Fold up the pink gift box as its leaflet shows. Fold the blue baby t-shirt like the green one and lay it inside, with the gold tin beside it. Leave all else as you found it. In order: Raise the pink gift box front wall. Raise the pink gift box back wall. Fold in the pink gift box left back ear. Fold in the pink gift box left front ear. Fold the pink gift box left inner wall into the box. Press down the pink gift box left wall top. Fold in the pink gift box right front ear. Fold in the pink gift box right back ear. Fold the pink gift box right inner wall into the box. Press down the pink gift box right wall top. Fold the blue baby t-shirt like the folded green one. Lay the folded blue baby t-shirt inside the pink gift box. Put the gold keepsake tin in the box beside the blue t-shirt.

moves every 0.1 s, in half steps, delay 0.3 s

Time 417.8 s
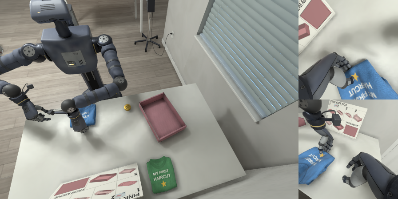C558 R352703341541591512534497406015t514526624i515568625m507544574r490540566l479539559e250668392 L400718334493591542484458589030t515476624i521430626m504431625r488430621l472428609e463674386

hold
hold
hold
L500502500t500495500i500507500m500505500r500505500l500505500
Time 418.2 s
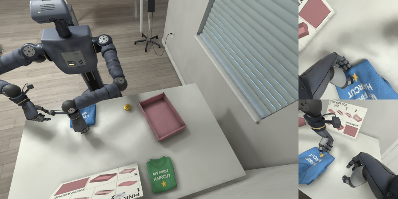C558 R352703341541591512534497406015t514526624i515568625m507544574r490540566l479539559e250668392 L400719334493591542484458589030t515476624i521430626m504431625r488430621l472428609e463675386

hold
L500504500i500507499m500505500r500505500l500505500
Lt500496500i500507499m500505500r500505500l501505500
L500502500t500496500i500506500m500505500r500505500l501505500
L500502500m500505500r500505500l500505500
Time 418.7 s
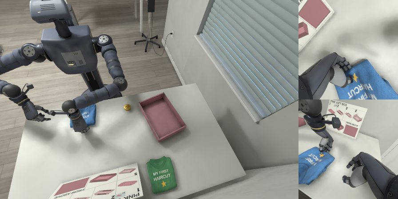C558 R352703341541591512534497406015t514526624i515568625m507544574r490540566l479539559e250668392 L400720334493591542484458589021t515472624i521436626m504435625r488434621l472432609e463675386

L500504500t500496500i500505500m500505500r500505500l500505500
L501504502t500496500i500506500m500505500r500505500l500505500
Lt500496500i500506500m500506500r500505500l500505500
L500502500t500496500i500506499m500506500r500505500l500505500
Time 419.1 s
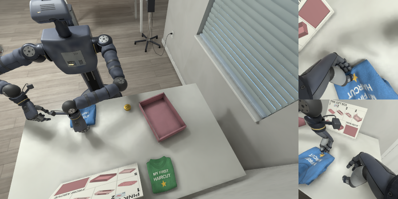C558 R352703341541591512534497406015t514526624i515568625m507544574r490540566l479539559e250668392 L400720334493591542484458589012t515468624i521442626m504441625r488440621l472438609e463675386

Lt500495500i500507499m500506500r500505500l500505500
Lt500495500m500506500r500505500l500505500
Lt500493499m501506499r500505500l500505500
Lt500492498i499505498m501503498r500505500l500505500
